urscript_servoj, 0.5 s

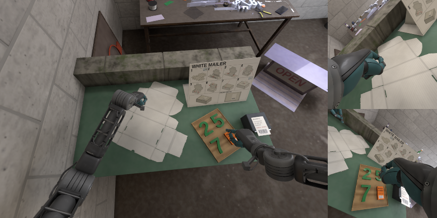R joints -11 106 -41 144 0 -43 102, 312 -338 1090, 0 0 -100, 100 0 0, 0, tips 33 78 94, 28 106 124, 6 40 64, -10 38 59. L joints 24 13 -31 85 19 -71 11, 571 97 1009, -15 2 -99, -93 33 15, 0, tips 33 -78 94, 28 -106 124, 6 -40 64, -10 -38 59. Torso joints 596. Base. Head -5 66. Camera 219 -5 1737, 41 -4 -91, -9 -100 0
servoj([-0.1898, 1.8518, -0.7141, 2.5093, 0.0009, -0.7511, 1.7810]) # right
rq_move(255) # right
set_thumb([0.033, 0.078, 0.094]) # right
set_index([0.028, 0.106, 0.124]) # right
set_middle([0.006, 0.040, 0.064]) # right
set_ring([-0.010, 0.038, 0.059]) # right
servoj([0.4237, 0.2220, -0.5492, 1.4749, 0.3362, -1.2352, 0.1915]) # left
rq_move(255) # left
set_thumb([0.033, -0.078, 0.094]) # left
set_index([0.028, -0.106, 0.124]) # left
set_middle([0.006, -0.040, 0.064]) # left
set_ring([-0.010, -0.038, 0.059]) # left
set_torso([0.596])
set_base([0.000, 0.000, 0.0000])
set_head([-0.0884, 1.1512])

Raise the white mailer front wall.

servoj([-0.1891, 1.8539, -0.7135, 2.5103, 0.0032, -0.7508, 1.7810]) # right
set_index([0.029, 0.110, 0.122]) # right
set_middle([0.006, 0.040, 0.063]) # right
set_ring([-0.010, 0.037, 0.059]) # right
servoj([0.3577, 0.2880, -0.2345, 1.2362, 0.5746, -0.9405, -0.3523]) # left
set_index([0.028, -0.110, 0.122]) # left
set_middle([0.006, -0.040, 0.063]) # left
set_base([0.000, 0.000, -0.0002])
